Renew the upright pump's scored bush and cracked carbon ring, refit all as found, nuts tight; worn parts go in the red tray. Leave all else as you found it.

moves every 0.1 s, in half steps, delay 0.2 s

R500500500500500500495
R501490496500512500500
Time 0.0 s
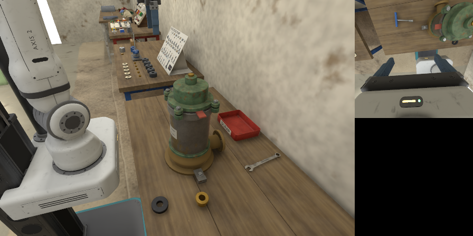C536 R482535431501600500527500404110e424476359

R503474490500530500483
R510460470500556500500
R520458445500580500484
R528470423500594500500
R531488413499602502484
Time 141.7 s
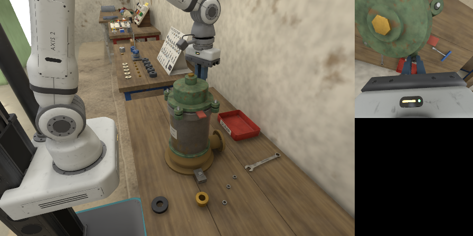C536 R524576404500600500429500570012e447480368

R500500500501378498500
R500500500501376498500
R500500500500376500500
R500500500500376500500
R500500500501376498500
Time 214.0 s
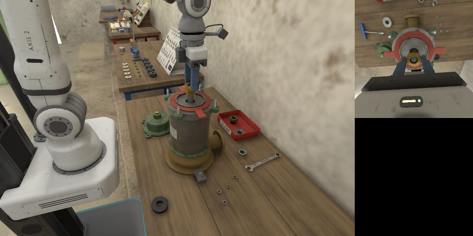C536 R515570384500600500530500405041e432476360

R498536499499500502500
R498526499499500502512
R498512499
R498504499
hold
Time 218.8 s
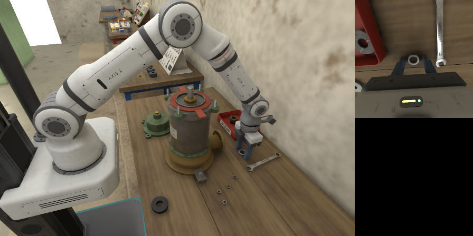C536 R570646387500600500531500405047e505522373

R500498500500500500460
R500500500500500500460
R500500500500500500460
R500500500500500500466
hold
hold
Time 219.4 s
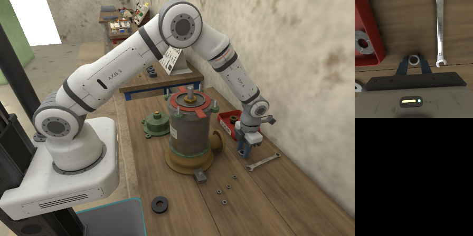C536 R570646387500600500531500405031e505522373

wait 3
R500480500
R500458500
R499430502
R498412506
R493398510
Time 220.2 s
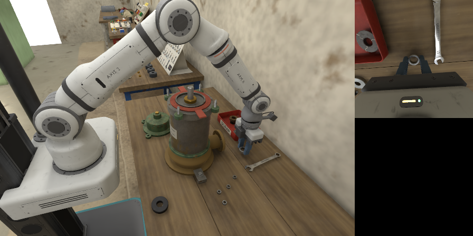C536 R570640387500600500531500405031e504519373

R487394510
R481392508
R476394509
R467396507
R460398507
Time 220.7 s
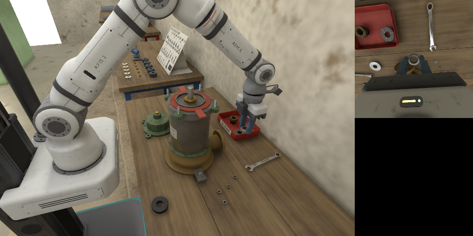C536 R567613389501600500531500405031e492505372

R452402503
R445406503
R437410500
R432414496
R425420493500500503500
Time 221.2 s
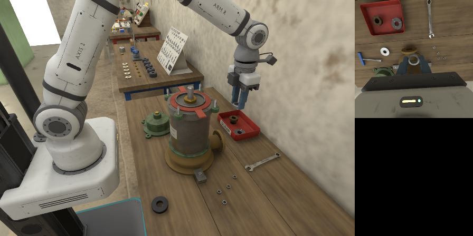C536 R555587390501600500531500405031e474491370

R420426492
R417432490
R414436487
R408446485
R409456483
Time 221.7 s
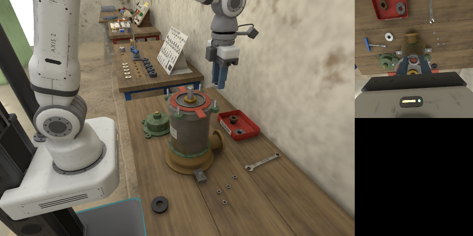C536 R534568388500600500530500405031e452481365

R424476487
R445498490
R469516494
R488522496
R498516499
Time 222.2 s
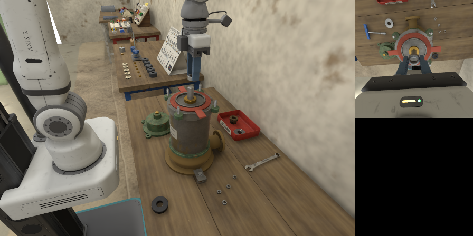C536 R515561384500600500530500405031e430476360

hold
hold
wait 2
R502510501
R502518501
R503522500
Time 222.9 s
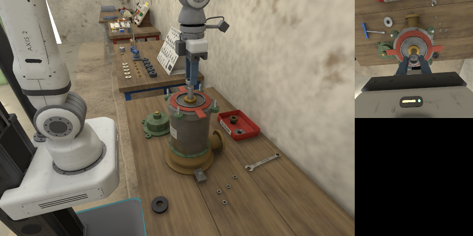C536 R514564384500600500530500405031e430476359

R501520498
R500522500
R500528500
R500534500
R500536500
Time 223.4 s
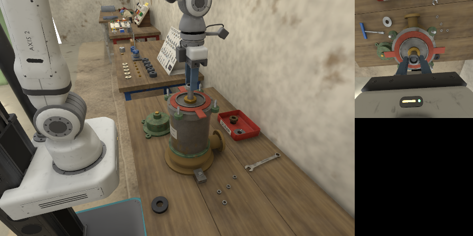C536 R515569384500600500530500405031e432476360

R500532500
R500522500500500500512
R500510500
hold
hold
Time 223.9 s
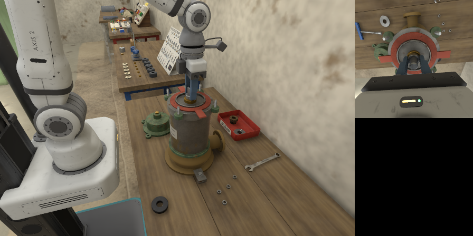C536 R515577384500600500531500405031e435477361

hold
hold
hold
R500480500
R500460500
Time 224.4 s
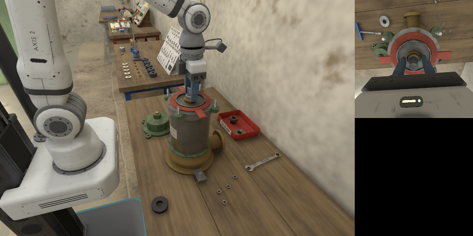C536 R515578384500600500531500405043e436477361

R500446500
R503442502500500500503
R517452513
R535466530500500500506
R553492553
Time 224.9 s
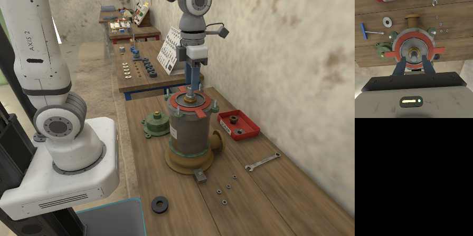C536 R515566385500600500530500405043e432476360

R561516572500500500504
R556538581
R547552584500500500504
R532564583
R524574581501500498503
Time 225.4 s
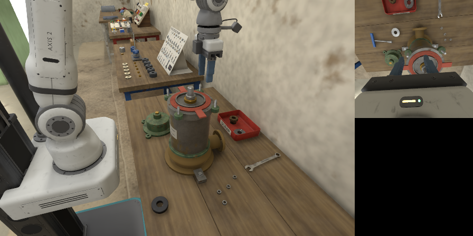C536 R528569401499600500530500405056e446479366

R514582574
R506586568501500498504
R501592561
R497596556500500500504
R493600548
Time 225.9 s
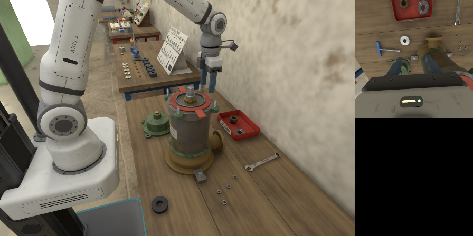C536 R533589421500600500531500405064e461486379

R491602538500500500503
R491604528
R493602522501500498503
R496592515
R497578508
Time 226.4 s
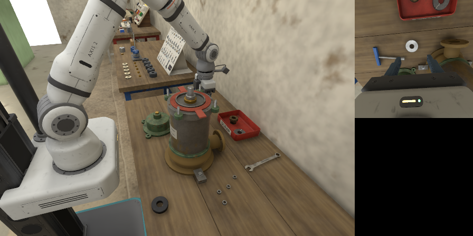C536 R532616432500600499531499405074e472496391

R498558503
R497540500
R498518499
hold
hold
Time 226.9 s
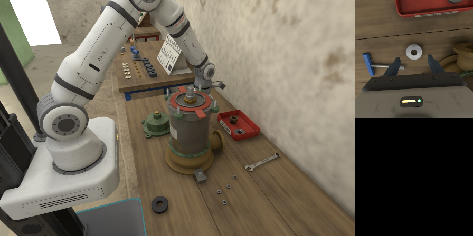C536 R531633433500600500531500405074e480505397

hold
hold
R503520500
R503540500
R503550500
R500546500
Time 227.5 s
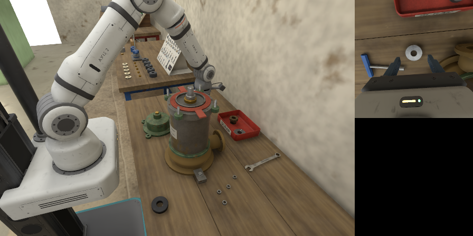C536 R531635433500600500531500405074e481506398

R498538499
R498530499
R498516499
R500504500
hold
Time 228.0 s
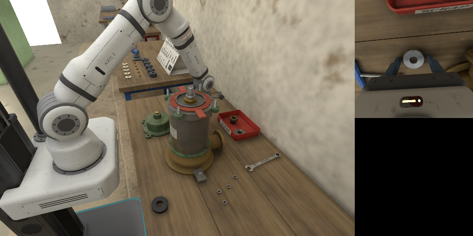C536 R531646433500600500531500405074e486512401

R500500500500500500460
R500500500500500500460
R500500500500500500460
R500498500
R500498500500500500460
R500498500500500500460
R500498500500500500490
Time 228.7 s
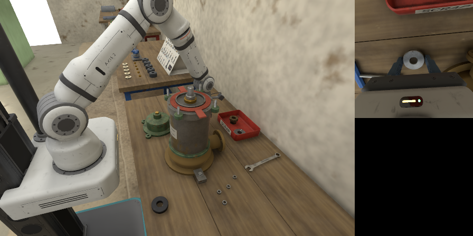C536 R532646433500600500531500405058e486513401

R498498499500500500490
R498498499500500500490
hold
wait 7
R500476500
R500454500
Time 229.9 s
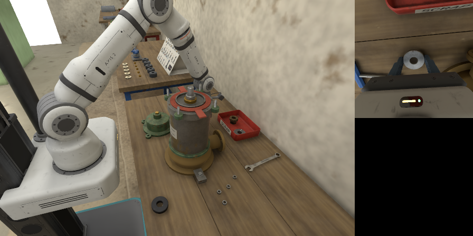C536 R531646433500600500531500405057e486513401

R497426500
R492408501
R487394500
R481390498
R475390496
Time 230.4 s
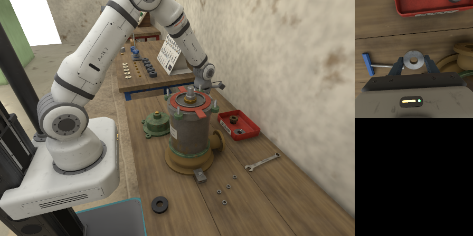C536 R530629433500600500531500405057e480504397

R470392492
R465394486
R465394480502500501500
R465396473
R466400466
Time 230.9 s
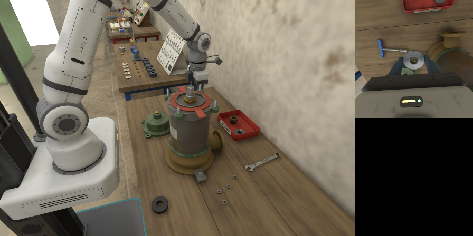C536 R523601431501600500531500405057e464490387

R466404456
R469408446
R474414435
R482420425
R489430416
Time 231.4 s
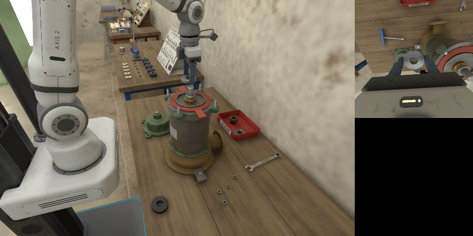C536 R514576419500600501531501405057e445480373

R496440406
R504454400
R511466400
R516488414
R517508432
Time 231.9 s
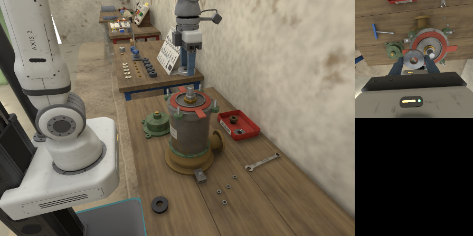C536 R512560396500600501530501405057e431476361

R512524461
R504526485
R501518498
hold
hold
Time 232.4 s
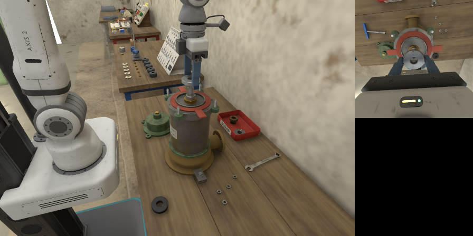C536 R515563384500600500530500405057e430476359

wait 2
R500508500
R500518500
R500522500
R500520500
R500524500
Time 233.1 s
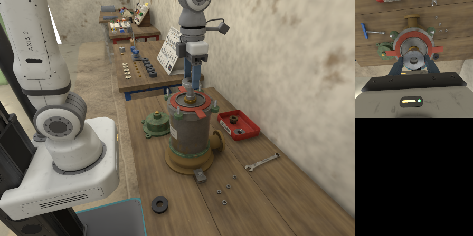C536 R515566384500600500530500405057e431476360

R498532499
R498530499
R498522499500500500512
R500512500
R500504500
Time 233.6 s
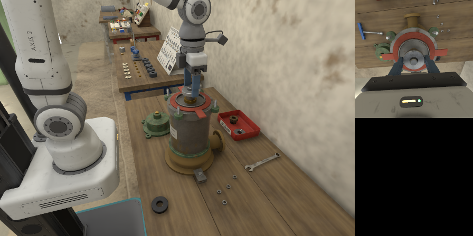C536 R515573384500600500530500405057e433477360

hold
hold
hold
R500482500
R500466500
R500460500
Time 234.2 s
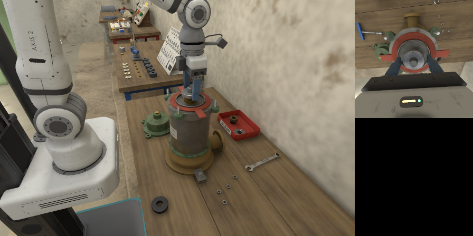C536 R515575384500600500530500405069e434477361

R500466500
R502478501
R500492500
hold
hold
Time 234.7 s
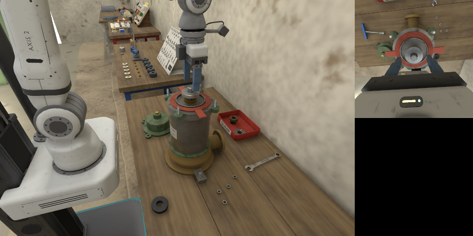C536 R515566384500600500530500405069e431476360

hold
hold
R500502500
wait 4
R504498501 B498500500
R510498503 B495500500
R516500505 B492500500
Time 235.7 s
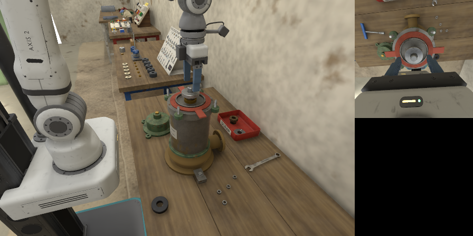C536 R515567384500600500530500405069e431476360

R521500506 B489500500
R524500505 B487500500
R525498507 B486500500
R530500508 B486500500
R531502509 B485500500
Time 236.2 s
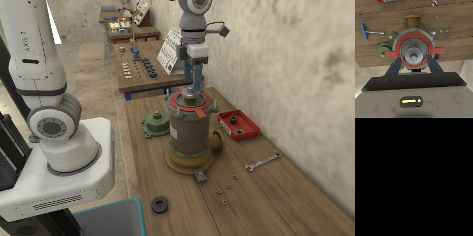C536 R515567384500600500530500405069e431477360

R530500508 B484500500
R527498508 B485500500
R525500507 B486500500
R525502507 B488500500
R519500505 B490500500
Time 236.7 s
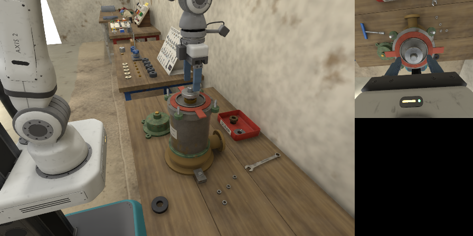C536 R515567384500600500530500405069e431478360

R515500504 B492500500
R510500503 B495500500
hold
hold
hold
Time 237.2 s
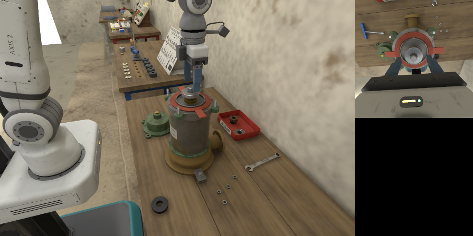C536 R515567384500600500530500405069e430479360

hold
R494484495
R486472489
R466476472
R448494453
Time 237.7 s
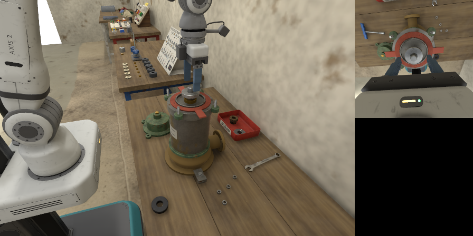C536 R515566384500600500530500405069e430479359

R441518435
R442538425
R448554423
R454560422
R460566424
